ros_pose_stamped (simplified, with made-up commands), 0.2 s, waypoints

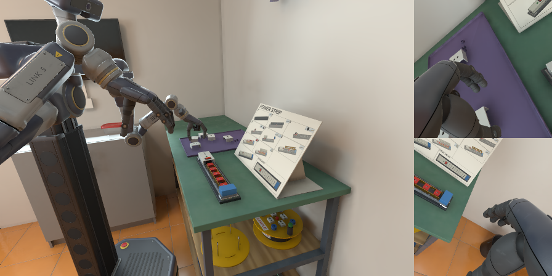R 322 -261 313, 0 0 -100, 98 17 0, 96, tips 15 -12 123, 21 106 124, 4 106 125, -13 107 122, -28 104 102. L 408 311 92, 0 0 -100, -95 -32 0, 62, tips 15 -9 125, 24 -87 126, 6 -86 125, -10 -40 65, -21 -39 59. Base. Camera 484 -765 454, -2 95 -33, 100 0 -6
right_pose: {position: {x: 0.3215, y: -0.2607, z: 0.3128}, orientation: {x: -0.643, y: -0.766, z: -0.001, w: 0.001}}
right_gripper: {position: 0.0960}
right_thumb: {thumb_x: 0.0150, thumb_y: -0.0121, thumb_z: 0.1231}
right_index: {index_x: 0.0211, index_y: 0.1057, index_z: 0.1242}
right_middle: {middle_x: 0.0040, middle_y: 0.1063, middle_z: 0.1253}
right_ring: {ring_x: -0.0125, ring_y: 0.1067, ring_z: 0.1216}
right_little: {little_x: -0.0281, little_y: 0.1044, little_z: 0.1022}
left_pose: {position: {x: 0.4076, y: 0.3107, z: 0.0915}, orientation: {x: 0.811, y: -0.585, z: 0.001, w: 0.001}}
left_gripper: {position: 0.0624}
left_thumb: {thumb_x: 0.0150, thumb_y: -0.0093, thumb_z: 0.1247}
left_index: {index_x: 0.0235, index_y: -0.0870, index_z: 0.1257}
left_middle: {middle_x: 0.0064, middle_y: -0.0863, middle_z: 0.1254}
left_ring: {ring_x: -0.0098, ring_y: -0.0401, ring_z: 0.0654}
left_little: {little_x: -0.0211, little_y: -0.0386, little_z: 0.0593}
base: {forward: 0.0000, left: 0.0000, turn_left: 0.000}

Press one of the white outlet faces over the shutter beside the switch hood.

right_pose: {position: {x: 0.3216, y: -0.2607, z: 0.3126}, orientation: {x: -0.646, y: -0.763, z: -0.001, w: 0.000}}
right_thumb: {thumb_x: 0.0149, thumb_y: -0.0120, thumb_z: 0.1231}
left_pose: {position: {x: 0.3921, y: 0.3638, z: 0.0636}, orientation: {x: 0.815, y: -0.580, z: 0.000, w: -0.003}}
left_gripper: {position: 0.0657}
left_thumb: {thumb_x: 0.0150, thumb_y: -0.0063, thumb_z: 0.1246}
left_index: {index_x: 0.0236, index_y: -0.0876, index_z: 0.1258}
left_middle: {middle_x: 0.0060, middle_y: -0.0871, middle_z: 0.1254}
left_ring: {ring_x: -0.0099, ring_y: -0.0401, ring_z: 0.0659}
left_little: {little_x: -0.0208, little_y: -0.0386, little_z: 0.0593}
base: {forward: 0.0002, left: -0.0002, turn_left: 0.001}
